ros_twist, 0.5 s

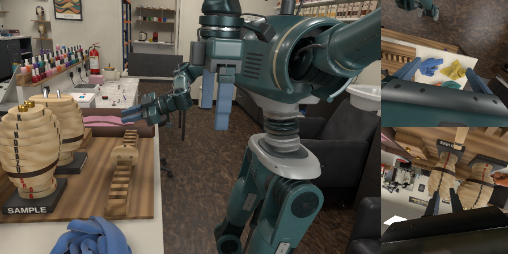R 487 -152 1021, 93 -14 -35, -5 88 -48, 25. L 292 335 1191, 0 0 -100, 0 100 0, 110. Base. Camera 399 786 1324, -14 -93 -34, -99 13 6

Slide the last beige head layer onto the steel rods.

right_twist: {linear: {x: -0.104, y: -0.005, z: -0.121}, angular: {x: 0.81, y: -0.08, z: -0.08}}
right_gripper: {position: 0.025}
left_twist: {linear: {x: 0.000, y: 0.000, z: 0.000}, angular: {x: 0.00, y: 0.00, z: 0.00}}
left_gripper: {position: 0.110}
cmd_vel: {linear: {x: 0.000, y: 0.000}, angular: {z: 0.000}}
